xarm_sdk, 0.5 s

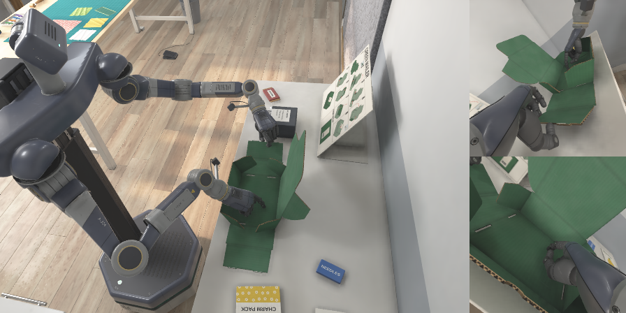R 555 -15 5, 7 3 -100, 99 13 8, 0, tips 33 78 94, 29 110 121, 5 40 63, -10 37 59, -22 38 55. L 586 271 43, 21 -32 -92, -49 78 -39, 21, tips 17 -22 105, 17 -72 108, 7 -44 74, -10 -40 66, -21 -39 60. Base. Camera 726 -608 973, -20 64 -74, 97 21 -8
right.set_servo_cartesian([555.2, -14.5, 5.1, 175.6, -0.9, 97.4])
right.set_gripper_position(0)
right.move_thumb(33.1, 78.2, 94.4)
right.move_index(28.9, 109.7, 121.3)
right.move_middle(5.5, 39.8, 63.5)
right.move_ring(-9.8, 37.5, 59.1)
right.move_little(-21.6, 37.9, 54.7)
left.set_servo_cartesian([586.3, 270.7, 43.1, -157.2, 0.4, -147.8])
left.set_gripper_position(189)
left.move_thumb(16.8, -21.6, 105.0)
left.move_index(16.8, -72.4, 107.8)
left.move_middle(6.5, -43.5, 74.2)
left.move_ring(-9.8, -40.3, 66.2)
left.move_little(-21.0, -39.1, 59.5)
base.move(0.0, 0.0, 0.0)

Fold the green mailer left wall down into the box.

right.set_servo_cartesian([549.4, -14.9, -12.3, 180.1, 0.0, 98.0])
right.move_thumb(32.7, 77.8, 94.3)
right.move_index(29.6, 90.5, 125.7)
right.move_middle(5.5, 40.2, 63.3)
right.move_ring(-9.8, 37.3, 59.2)
right.move_little(-21.4, 37.9, 54.7)
left.set_servo_cartesian([586.8, 244.2, 43.5, -163.9, -0.1, -147.6])
left.set_gripper_position(149)
left.move_thumb(20.2, -25.7, 106.8)
left.move_index(16.5, -72.0, 107.7)
left.move_middle(6.5, -43.5, 74.0)
left.move_ring(-9.8, -40.4, 65.9)
left.move_little(-21.5, -39.2, 59.0)
base.move(-0.1, -0.2, -0.1)
